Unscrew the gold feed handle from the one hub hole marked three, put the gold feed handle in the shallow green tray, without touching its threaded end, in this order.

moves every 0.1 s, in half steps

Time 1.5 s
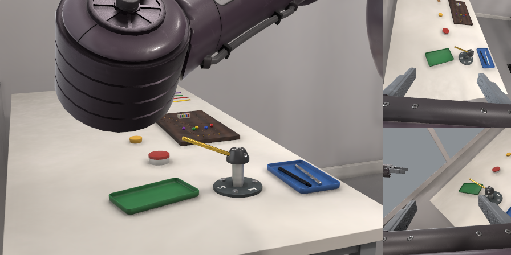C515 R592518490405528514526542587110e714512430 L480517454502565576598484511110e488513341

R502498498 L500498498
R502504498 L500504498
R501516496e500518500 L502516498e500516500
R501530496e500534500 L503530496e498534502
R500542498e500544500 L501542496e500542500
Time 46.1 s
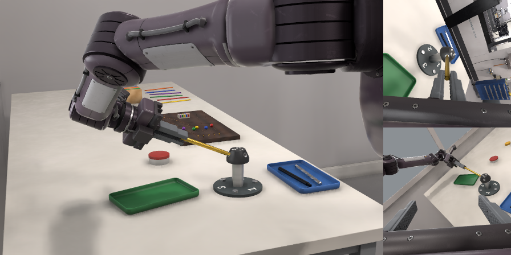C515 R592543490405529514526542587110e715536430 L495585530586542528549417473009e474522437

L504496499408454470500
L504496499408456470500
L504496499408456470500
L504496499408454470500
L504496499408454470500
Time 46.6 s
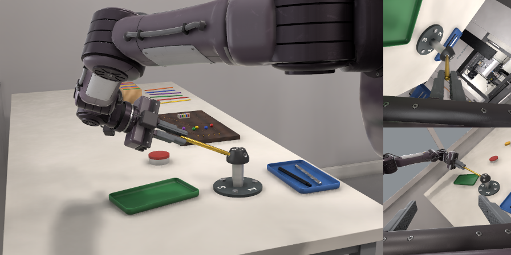C515 R592543490405529514526542587110e715536430 L495584530586542528514427566009e474520437

L504496499408454470500
L504496499408454470500
L504498499408454470500
L504498499408454470500
L504498499408454470500
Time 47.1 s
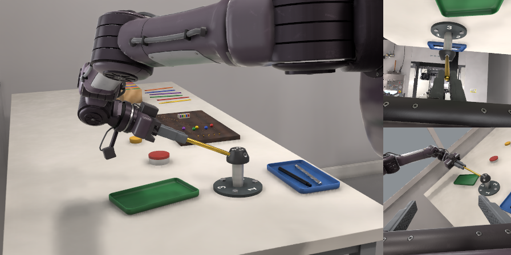C515 R592543490405529514526542587110e715536430 L495584530586543528465509593009e476522440

L505498497408454470500
L505498497408454470500
L505498497408454468500
L505496497408454468500
L505496497408454470500
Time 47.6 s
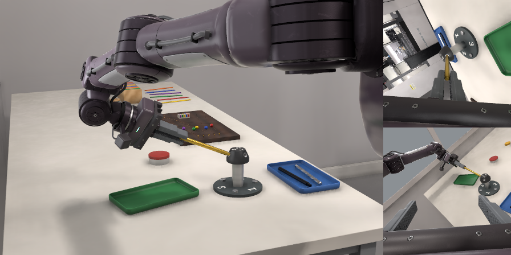C515 R592543490405529514526542587110e715536430 L495584530586542528451583527009e484524448

L505496497410456470500
L505496497425462474500
L505496497444472481513
L505496497469484489500
hold
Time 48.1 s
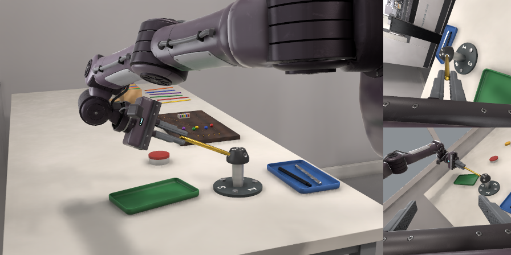C515 R592543490405529514526542587110e715536430 L495584530586542528471587459014e490525452

hold
hold
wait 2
L503498496
hold
L503500494
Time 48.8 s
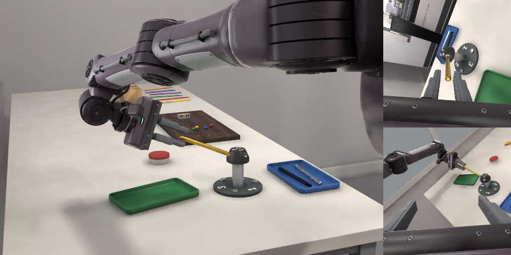C515 R592543490405528514526542587110e715536430 L495584530586542528471587459022e490525453

hold
L501498496
hold
hold
L503496496540520514500
